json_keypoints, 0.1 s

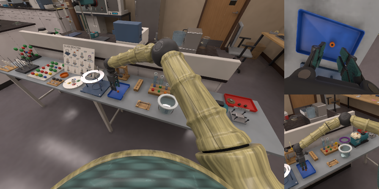R 834 245 68, 0 -1 -100, -94 33 0, 46. Base. Head 0 46. Camera 131 0 693, 70 0 -72, 0 -100 0
{"arm": {"points": [834.5, 245.7, 187.6, 865.2, 234.1, 67.5, 802.8, 255.8, 67.6]}, "base": [0.0, 0.0, 0.000], "head": [0.001, 0.801]}

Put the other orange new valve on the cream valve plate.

{"arm": {"points": [834.2, 244.9, 185.2, 865.2, 233.3, 65.3, 802.9, 255.1, 65.2]}, "base": [0.0, 0.0, -0.001]}
